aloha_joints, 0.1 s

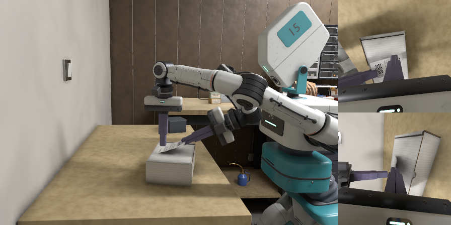R joints 123 -11 -105 102 -114 99 32, 490 55 125, 86 -22 -46, -46 9 -89, 0. L joints 117 4 -110 44 -59 98 -63, 574 78 126, 0 0 -100, 98 -18 0, 0. Torso joints 195. Base. Camera 602 1004 404, -5 -98 -18, -100 5 2
[2.042, 0.072, -1.921, 0.771, -1.023, 1.707, -1.104, 0.00, 2.147, -0.185, -1.828, 1.774, -1.986, 1.726, 0.557, 0.00, 0.195, 0.000, 0.000, 0.000]

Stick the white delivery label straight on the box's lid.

[2.026, -0.016, -1.956, 0.720, -0.984, 1.675, -1.082, 0.00, 2.120, -0.209, -1.852, 1.792, -1.999, 1.732, 0.607, 0.00, 0.195, 0.000, 0.000, 0.000]
